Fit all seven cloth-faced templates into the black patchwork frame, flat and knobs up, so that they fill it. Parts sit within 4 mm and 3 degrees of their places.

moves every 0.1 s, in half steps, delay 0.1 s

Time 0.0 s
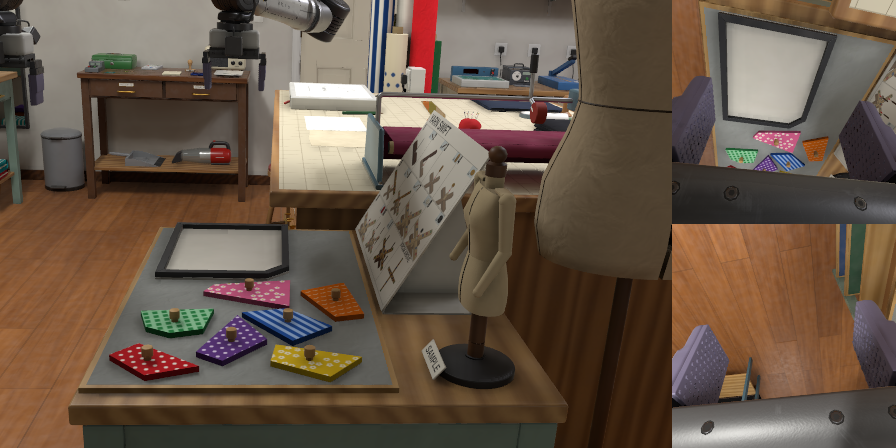C517 R361543556500600500600500508094e280503569 L450541615500600500600500508094e490505685

hold
B500500502
B501500507
B503500513
B505500520
B506500528
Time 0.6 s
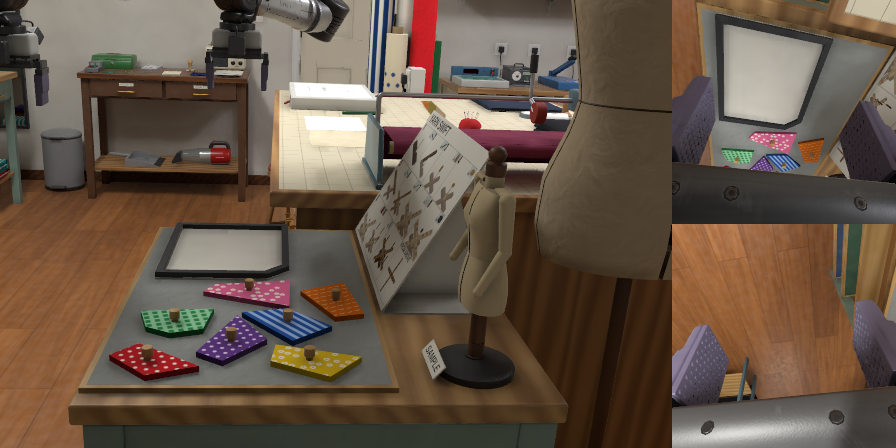C517 R365543556500600500599500512094e284503566 L451541618500600500599500512094e490505689

B507500534
B508499540
B510499546
B511499552
B513498557
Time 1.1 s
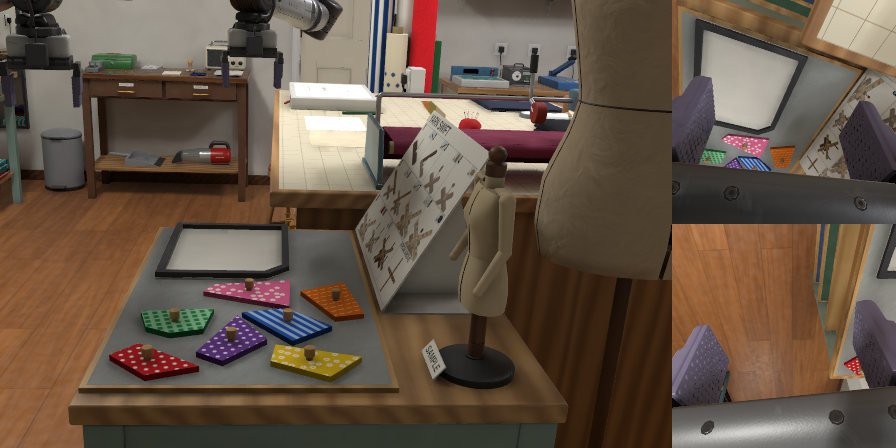C517 R381543555500600500597500526094e297503555 L458541628500600500597500526094e486505702

B514497562
B516496567
B517495571
B518494574
B518492577
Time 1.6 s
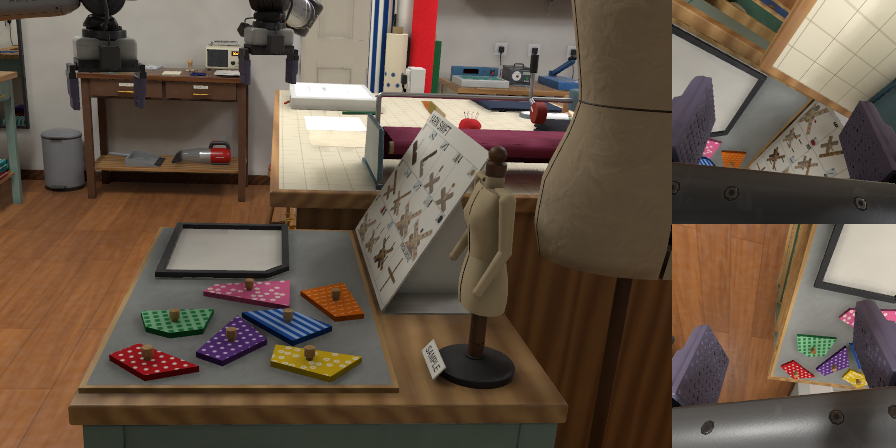C517 R407543557500600500587500549094e325503537 L464541647500600500587500549094e474505725

B519490580
B519489582
B519488583
B518487584
B518485584
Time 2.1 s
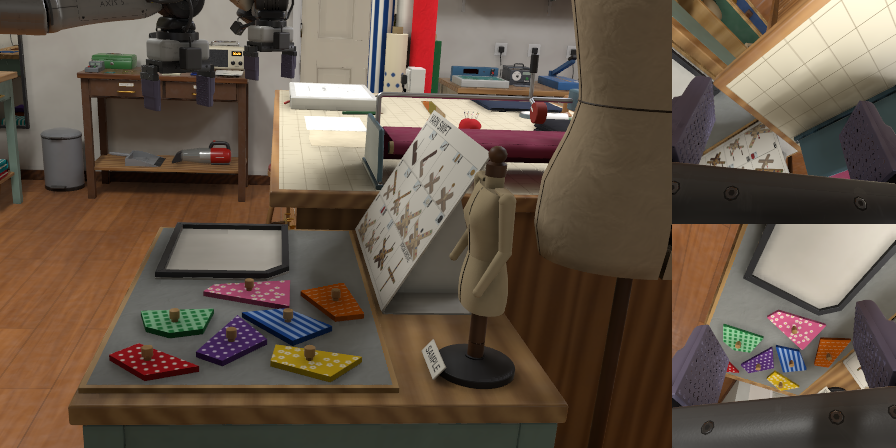C517 R435543567500600500568500573094e363503523 L462541670500600500568500573094e448505747

B517484584
B515483584
B513483582
B512483580
B511483577
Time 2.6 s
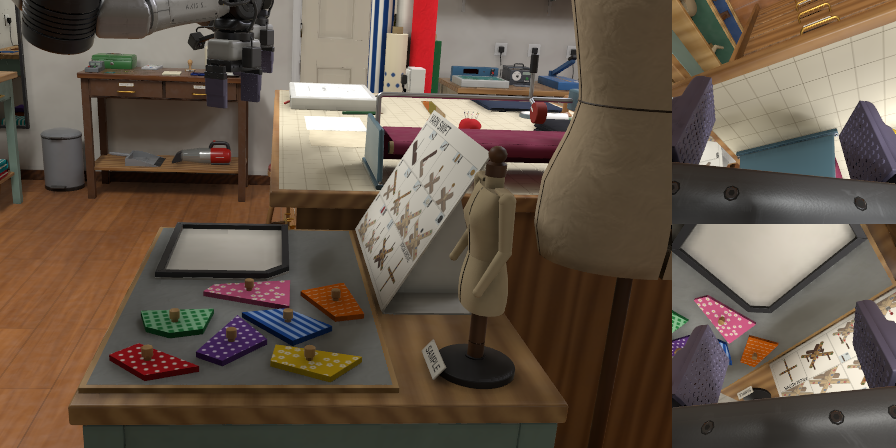C517 R455543584500600500542500591094e401503520 L448541690500600500542500591094e411505760

B509483574
B507484571
B506485567
B505487562
B503488558
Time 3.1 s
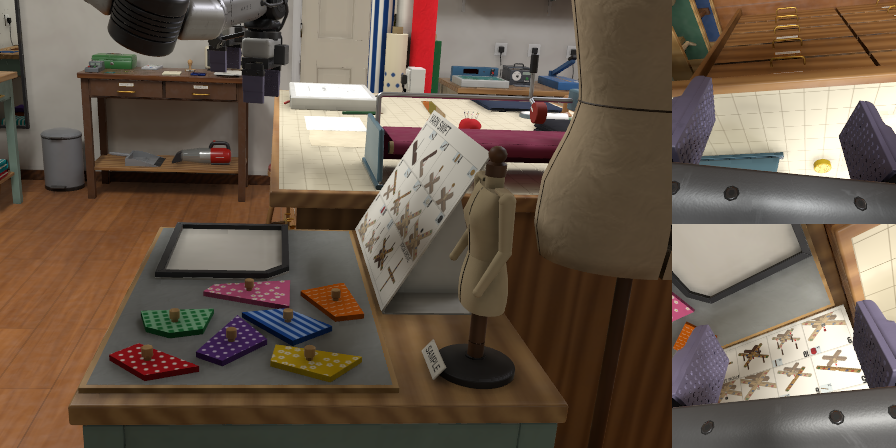C517 R465543603500600500516500599094e430503527 L430541704500600500516500599094e375505761

B502489553
B502490547
B501491540
B501493534
B501494528
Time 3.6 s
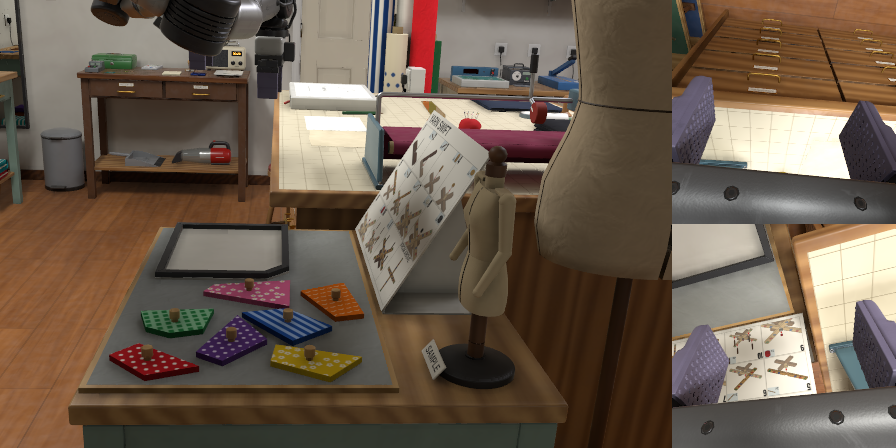C517 R467543618500600500498500600094e447503538 L414541710500600500498500600094e348505756

B500497521
B500499514
B500500508
hold
hold
